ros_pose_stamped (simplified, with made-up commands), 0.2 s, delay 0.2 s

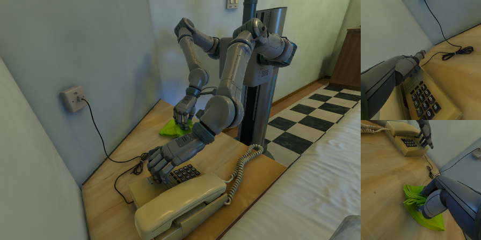R 559 120 27, 11 -2 -99, 95 31 10, 6, tips 10 35 122, 22 55 121, 3 55 126, -12 48 120, -27 63 108. L 755 324 54, 25 -8 -96, -94 21 -27, 0, tips 65 -96 80, 23 -88 110, 5 -93 116, -14 -87 111, -33 -77 96. Camera 882 629 404, -44 -75 -49, -83 55 -9
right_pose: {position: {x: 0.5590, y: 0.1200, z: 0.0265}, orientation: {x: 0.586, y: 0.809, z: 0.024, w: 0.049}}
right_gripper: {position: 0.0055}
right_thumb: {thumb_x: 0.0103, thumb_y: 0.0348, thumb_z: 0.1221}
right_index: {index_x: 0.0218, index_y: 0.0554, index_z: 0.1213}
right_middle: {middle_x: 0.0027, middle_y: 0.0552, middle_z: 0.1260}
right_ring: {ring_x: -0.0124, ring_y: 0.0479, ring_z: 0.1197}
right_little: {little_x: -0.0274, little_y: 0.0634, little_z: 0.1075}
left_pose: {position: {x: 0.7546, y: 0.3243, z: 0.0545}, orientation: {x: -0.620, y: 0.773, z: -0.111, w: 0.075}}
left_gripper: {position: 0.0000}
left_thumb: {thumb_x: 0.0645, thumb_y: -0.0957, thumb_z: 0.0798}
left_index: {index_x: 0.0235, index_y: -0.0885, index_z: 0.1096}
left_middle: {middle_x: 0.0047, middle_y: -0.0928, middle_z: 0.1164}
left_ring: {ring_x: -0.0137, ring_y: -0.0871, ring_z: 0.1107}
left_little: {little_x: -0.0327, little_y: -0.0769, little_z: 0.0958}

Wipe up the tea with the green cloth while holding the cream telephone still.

right_pose: {position: {x: 0.5590, y: 0.1077, z: 0.0245}, orientation: {x: 0.593, y: 0.804, z: 0.017, w: 0.050}}
right_gripper: {position: 0.0005}
right_thumb: {thumb_x: 0.0219, thumb_y: 0.0789, thumb_z: 0.0941}
right_index: {index_x: 0.0195, index_y: 0.0326, index_z: 0.1106}
right_middle: {middle_x: 0.0058, middle_y: 0.0342, middle_z: 0.1150}
right_ring: {ring_x: -0.0124, ring_y: 0.0471, ring_z: 0.1196}
right_little: {little_x: -0.0273, little_y: 0.0634, little_z: 0.1075}
left_pose: {position: {x: 0.7543, y: 0.3244, z: 0.0464}, orientation: {x: -0.621, y: 0.774, z: -0.105, w: 0.066}}
left_thumb: {thumb_x: 0.0639, thumb_y: -0.0959, thumb_z: 0.0794}
left_index: {index_x: 0.0230, index_y: -0.0885, index_z: 0.1097}
left_middle: {middle_x: 0.0048, middle_y: -0.0931, middle_z: 0.1178}
left_ring: {ring_x: -0.0138, ring_y: -0.0871, ring_z: 0.1103}
